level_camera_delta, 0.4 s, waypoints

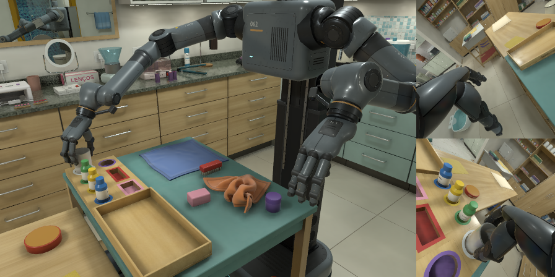R -440 467 963, -3 100 1, -48 0 -88, 51, tips 17 9 124, 26 76 125, 6 77 125, -13 42 56. L 207 340 565, -1 100 0, 71 0 70, 96, tips 17 13 122, 29 -106 123, 6 -107 125, -18 -107 121. Base. Camera 544, -1 39 92, 100 2 0

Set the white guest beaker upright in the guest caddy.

R500503500500500500486t500504500i500497500m500497500r500500500 L500500500
